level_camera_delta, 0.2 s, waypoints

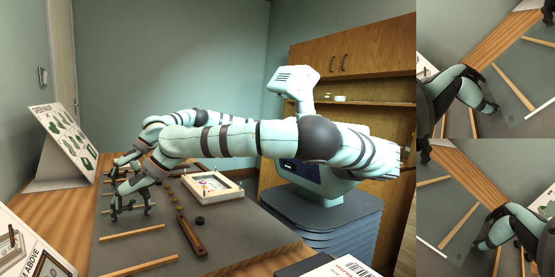R -251 279 614, 4 99 -10, -90 -1 -43, 35, tips 10 7 105, 11 72 105, 5 37 61. L -172 279 446, -5 100 8, 90 1 44, 40, tips 9 -3 104, 11 -75 105, 5 -37 62. Base. Camera 1131, 1 19 98, 100 -5 0

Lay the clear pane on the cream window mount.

R502497498500500500494t503503500i502496500m500500496 L500498502500500500501t506500500i502499500m500500500 B500500500
